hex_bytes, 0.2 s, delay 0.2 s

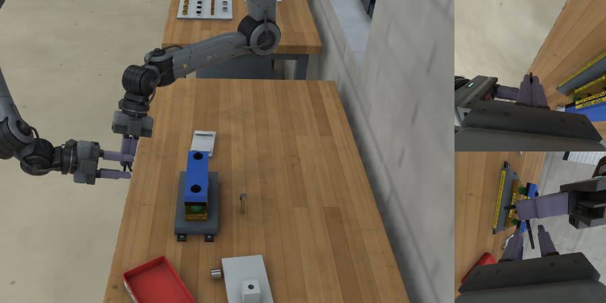R -230 793 945, 93 29 21, 18 -88 44, 33. L -241 812 990, -18 88 -44, 93 29 20, 5. Base. Camera 963, 1 62 79, 100 -2 0

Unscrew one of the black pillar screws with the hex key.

8077FB6E48008008009EE800800800800800800FFF800800800
